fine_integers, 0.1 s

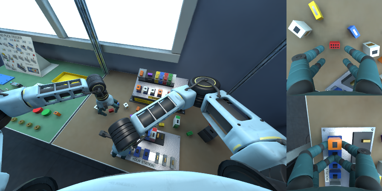R 227 81 68, 7 18 -98, 94 -34 0, 21, tips 19 -18 130, 19 20 131, -19 5 126, -19 -5 126. L 433 175 44, 0 0 -100, 29 -96 0, 46, tips 18 31 131, 19 -31 131, -19 -31 131, -19 31 131. Base. Camera 129 -4 554, 62 -5 -78, -7 -100 0
22660,8119,6846,-24755,-17350,-2390,2104,1904,-1773,13034,1857,1951,13136,-1857,478,12593,-1857,-525,12574,43341,17520,4397,-31045,-4615,51,4614,1820,3129,13144,1857,-3104,13096,-1857,-3106,13096,-1857,3056,13113,0,0,0

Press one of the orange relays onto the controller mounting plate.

22725,8087,6340,-24933,-17533,-2664,621,1894,752,11898,1757,-2049,10536,-1857,-1654,11097,-1857,1566,11088,43213,17408,3762,-31039,-4681,60,4668,1822,3190,13133,1857,-3173,13094,-1857,-3032,13124,-1857,3084,13117,0,9,1
